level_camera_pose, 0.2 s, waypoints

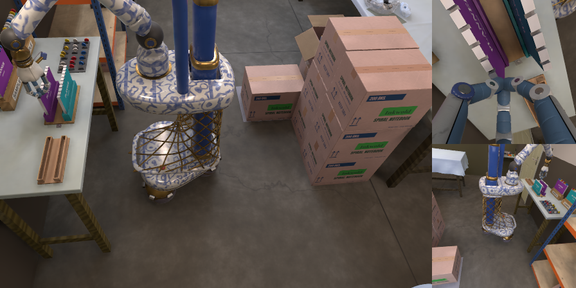R -649 986 954, 0 100 0, 66 0 -75, 0, tips 0 -7 145, 4 2 145, -8 4 145. Base. Camera 1915, 4 80 59, 100 -6 0
R338746489500600500566500425000t500500500i500500500m500500500 B500500500

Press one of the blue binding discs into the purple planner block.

R338747489500600500566500425021t498524483i483490488m526480476
